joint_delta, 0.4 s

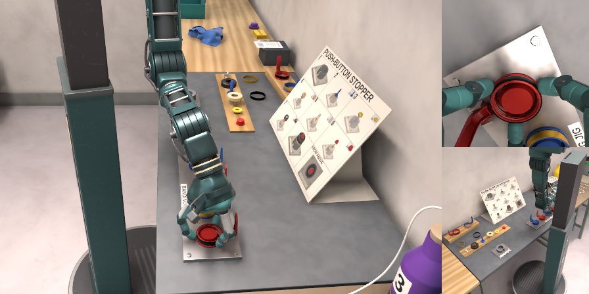R joints 95 8 86 17 -57 153, 70 -416 828, 0 0 -100, -29 96 0, 56, tips 0 -35 151, 31 18 151, -32 19 152. Torso joints 774. Base. Camera -190 -1035 1486, 34 77 -54, 93 -37 5

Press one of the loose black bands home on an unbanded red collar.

R499498532493471511513t500491501i507504501m494504501 B500500500
